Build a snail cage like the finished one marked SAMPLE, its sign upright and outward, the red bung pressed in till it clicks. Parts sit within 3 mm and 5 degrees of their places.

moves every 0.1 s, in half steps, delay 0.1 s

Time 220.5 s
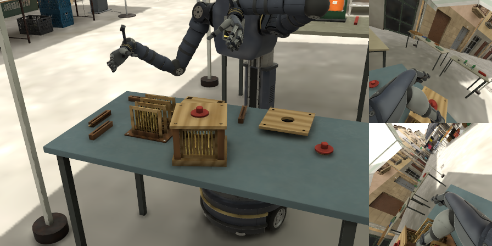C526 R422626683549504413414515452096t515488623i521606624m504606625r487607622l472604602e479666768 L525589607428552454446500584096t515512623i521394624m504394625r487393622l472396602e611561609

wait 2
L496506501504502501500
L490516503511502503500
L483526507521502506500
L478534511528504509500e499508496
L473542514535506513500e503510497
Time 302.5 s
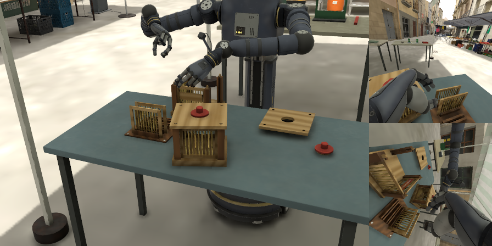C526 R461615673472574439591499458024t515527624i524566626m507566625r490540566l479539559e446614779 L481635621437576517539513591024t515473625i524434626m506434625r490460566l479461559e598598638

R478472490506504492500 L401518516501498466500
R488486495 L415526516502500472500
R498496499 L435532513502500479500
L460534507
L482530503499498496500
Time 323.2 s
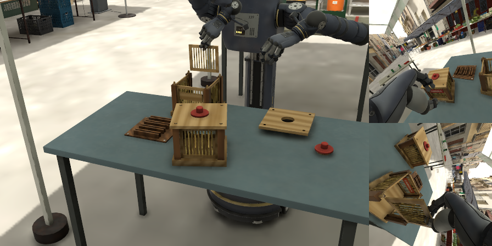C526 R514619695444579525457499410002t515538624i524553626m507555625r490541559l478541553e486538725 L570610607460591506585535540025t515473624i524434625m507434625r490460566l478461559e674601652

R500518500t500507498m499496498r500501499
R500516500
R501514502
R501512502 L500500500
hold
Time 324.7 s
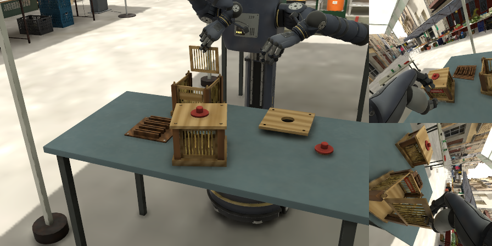C526 R514621695443578525458499409001t514538624i524553626m506555625r490542558l479541553e487539724 L570611606460591506585535540025t515473624i524434625m507434625r490460566l478461559e674601652

R495506491501494502500
R496508493
R499512496500498500500
R500514500
R501514502
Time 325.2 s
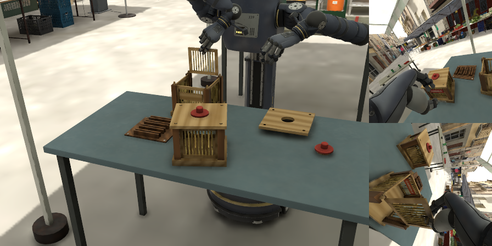C526 R513623693441577524461499408001t514538624i524553626m506555625r490542558l479541553e486541722 L570611606460591506585535540025t515473624i524434625m507434625r490460566l478461559e674601652

R500510500e507500494
R500506500e506496498
hold
hold
hold
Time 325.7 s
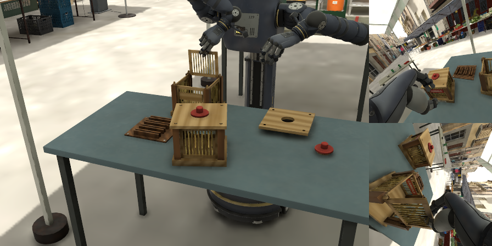C526 R513625693441577523461499408001t514538624i524553626m506555625r490542558l479541553e487541721 L570611606460591506585535540025t515473624i524434625m507434625r490460566l478461559e674601652

R502510506496500501500
R503522510493500504500
R505536511491500505500
R505548509491500505500
R502554506t502507498
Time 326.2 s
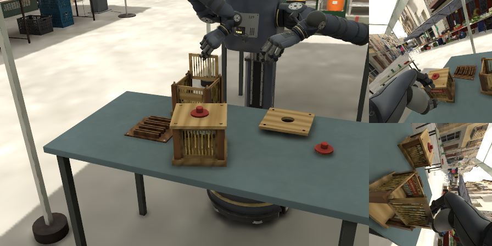C526 R514633695439577519462491408001t514538624i524553626m506555625r490542558l479541553e492544715 L570610607460591506585535540025t515473624i524434625m507434625r490460566l478461559e674601652

R501556502
R500554500
R500554500e503550466
R501552502e489564468
R501548502e481570472
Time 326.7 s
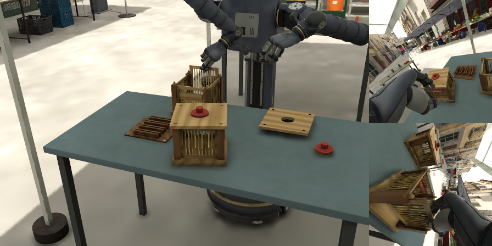C526 R514648695438577518462491408001t515537624i524553626m506555625r490542558l479541553e494558705 L570611606460591506585535540025t515473624i524434625m507434625r490460566l478461559e674601652

R498540501e482562480
R498532501e490544486
R501522502e493532492
R502512501e488524495
hold
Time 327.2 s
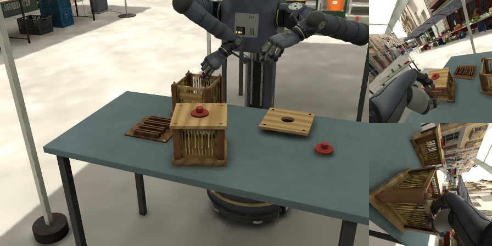C526 R514656695438577518462491408001t515537624i524553626m506555625r490542558l479541553e491570701 L570611606460591506585535540025t515473624i524434625m507434625r490460566l478461559e674601652

R498502501
hold
R500500500
R500498500
R500490500
R500480500
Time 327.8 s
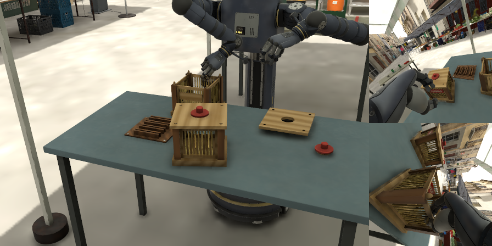C526 R514655695439577518462491408001t515538624i524553626m506555625r490542558l479541553e491570701 L570611606460591506585535540025t515473624i524434625m507434625r490460566l478461559e674601652

R500464500
R500452500e491458519
R499446502e505434526
R501444502e506430529
R502442499e497444532
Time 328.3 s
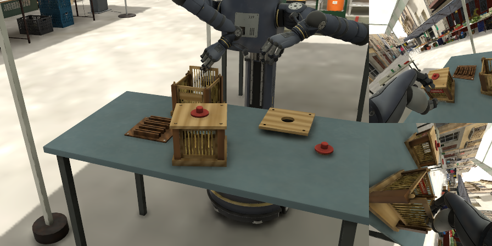C526 R514642695439577518462491408001t515538624i524553626m506555625r490542558l479541553e491557707 L570611606460591506585535540025t515473624i524434625m507434625r490460566l478461559e674601652

R500442500e489452534
R498444501e502440541
R498444501e507438544 L497500503
R500442500e496452543 L485502513502498506500
R500444500e489464541 L466506525505494511500
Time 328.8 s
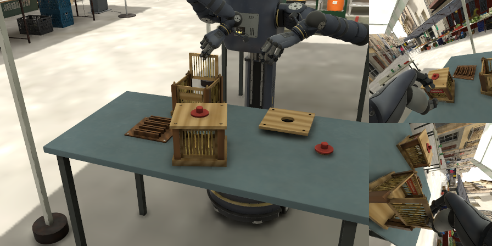C526 R514626695439577518462491408001t515538624i524553626m506555625r490542558l479541553e490542718 L569611608458590507584536541025t515473624i524434625m507434625r490460566l478461559e674601652

R500446500 L443510540508490514500
R496448499499500498500 L428512552511486518500
R476448495504496493500e440498553 L426514559516484518500
R452448491509490487500e408514577 L426512561518484518500
R428464488511486482500t500507498m500497499e393530598 L428514561520482513500
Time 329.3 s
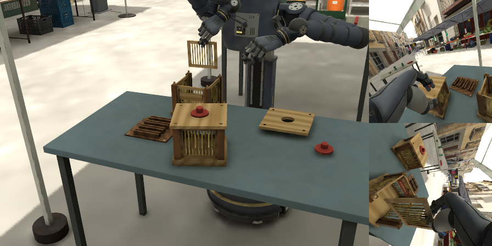C526 R509612694442579519465496406001t515538624i524553626m506555625r490542558l479541553e477539733 L550614621443582511572542556025t515473624i524434625m507434625r490460566l478461559e670604650

R414478483513482480500e393548606 L436516560527482507500
R405486482512480478500e405560609 L453514553529484500500
R403488482511478480500e421564608 L465516545529484494500
R404492486506476486500e440566601 L463518546528484488500
R404496491502476491500e454564593 L454522549525482484500
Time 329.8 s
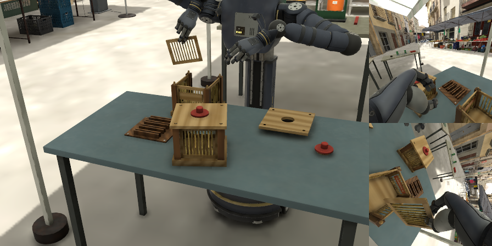C526 R484608689455587517484511402001t515538624i524553626m506555625r490542558l479541553e453555762 L537618636442579522562524575025t515473624i524434625m507434625r490460566l478461559e657609644

R400500494497476497500 L437528549518482484500
R399504496494478502500 L425532549513482482500
R402508499490482507500 L420534546507482481500
R404508499486484510500 L419534544503484482500
R404508499486490515500 L419538544502484485500
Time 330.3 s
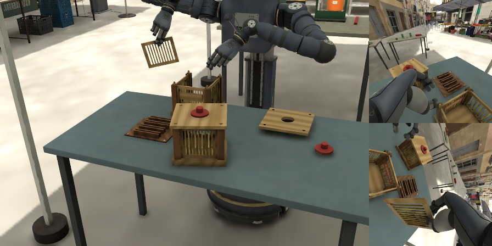C526 R456609687451587502503504400001t515538624i524553626m506555625r490542558l479541553e446572783 L517627649452585523550505586025t515473624i524434625m507434625r490460566l478461559e626614637

R408510500484496517500 L422542541500486485500
R418510499486498517500 L435544534500488487500e408504512
R430508497488500516500 L451542525502490491500
R449504498489502514500e503512518 L471538515
R468502499493502510500 L488532508
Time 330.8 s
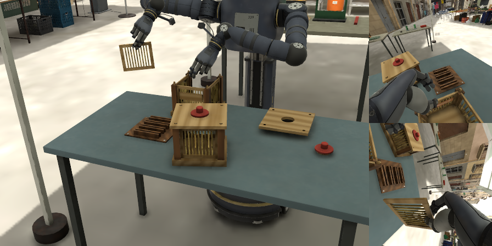C526 R434611686439579492504493400001t515538624i524553626m506555625r490542558l479541553e446580792 L500639658458589519541500591025t515473624i524434625m507434625r490460566l478461559e604617640

R485500498 L499518502500500500500
hold
L500500500
hold
L500502500
